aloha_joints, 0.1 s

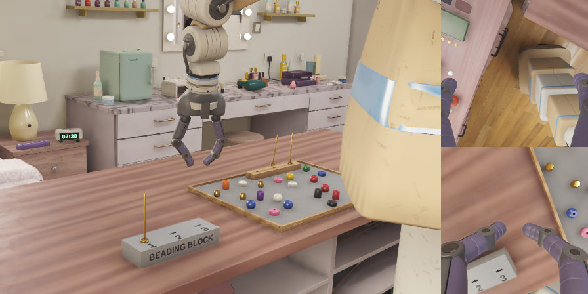R joints 101 31 -124 88 -67 0 -68, 447 -338 122, 9 -17 -98, -82 -57 2, 17, tips 0 -18 146, 0 17 146. L joints 124 24 -122 79 -80 33 -131, 454 280 307, 0 0 -100, 0 -100 0, 126, tips 0 75 146, 0 -74 147. Torso joints 633. Base. Camera 55 604 410, 33 -91 -25, -93 -35 4
[2.159, 0.414, -2.126, 1.372, -1.395, 0.576, -2.283, 1.00, 0.000, 0.075, 0.146, 0.000, -0.074, 0.147, 1.763, 0.536, -2.159, 1.540, -1.176, 0.003, -1.190, 0.14, 0.000, -0.018, 0.146, 0.000, 0.017, 0.146, 0.633, 0.000, 0.000, 0.000]

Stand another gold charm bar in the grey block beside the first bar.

[2.162, 0.413, -2.127, 1.370, -1.397, 0.578, -2.285, 1.00, 0.000, 0.075, 0.146, 0.000, -0.074, 0.147, 1.810, 0.669, -2.205, 1.581, -1.169, -0.014, -1.248, 0.14, 0.000, -0.018, 0.145, 0.000, 0.016, 0.146, 0.632, 0.000, 0.000, 0.000]
